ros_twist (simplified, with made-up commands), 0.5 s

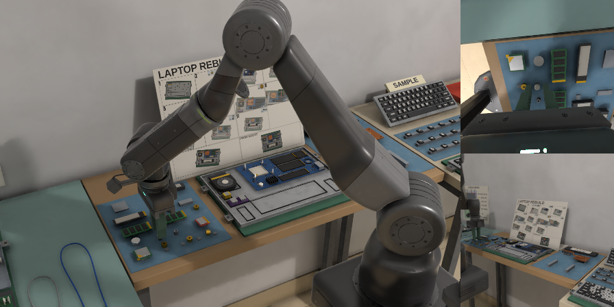R 442 360 31, 0 -1 -100, 100 1 0, 24. Base. Camera -507 653 835, 76 -38 -52, -45 -89 -1

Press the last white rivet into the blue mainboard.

twist: {linear: {x: -0.001, y: -0.001, z: -0.011}, angular: {x: 0.00, y: 0.00, z: 0.00}}
gripper: {position: 0.000}
cmd_vel: {linear: {x: 0.000, y: 0.000}, angular: {z: 0.000}}
